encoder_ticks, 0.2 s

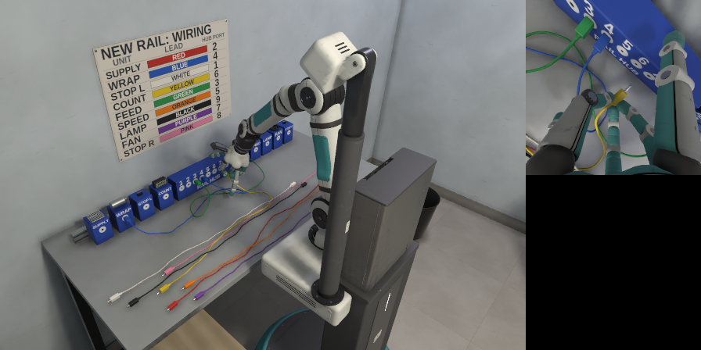R joints 8 10 123 22 25 77, 581 -32 75, 41 10 -91, -19 -96 -20, 9, tips 0 -11 146, 100 -33 140, 7 11 147, -7 11 146, -89 -29 145. Torso joints 543. Base. Camera -408 812 969, 57 -60 -57, -72 -69 1
2140,2162,3448,2300,2337,2925,9,0,-11,146,100,-33,140,7,11,147,-7,11,146,-89,-29,145,543,0,0,2048

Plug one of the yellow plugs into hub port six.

2131,2183,3439,2331,2312,2882,0,0,-2,141,101,-33,140,3,4,142,-4,6,143,-90,-29,145,543,0,0,2048
